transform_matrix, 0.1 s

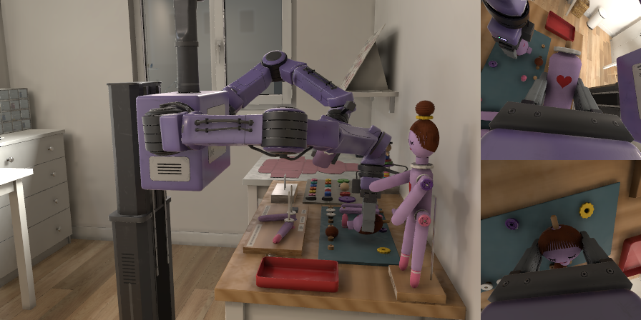R 543 -81 54, -5 -15 -99, -4 -99 15, 73. L 430 59 208, -23 -73 -64, -93 -2 36, 51. Base. Camera 451 -1228 438, -20 96 -19, 98 20 -2
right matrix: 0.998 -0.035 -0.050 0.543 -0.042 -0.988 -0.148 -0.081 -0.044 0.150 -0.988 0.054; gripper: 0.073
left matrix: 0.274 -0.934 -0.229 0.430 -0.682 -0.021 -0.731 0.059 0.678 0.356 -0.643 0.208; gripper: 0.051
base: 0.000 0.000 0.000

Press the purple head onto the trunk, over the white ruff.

right matrix: 0.955 -0.281 -0.091 0.528 -0.293 -0.936 -0.192 -0.077 -0.031 0.211 -0.977 0.107; gripper: 0.064
left matrix: 0.274 -0.934 -0.228 0.430 -0.682 -0.021 -0.731 0.059 0.679 0.356 -0.643 0.209; gripper: 0.041
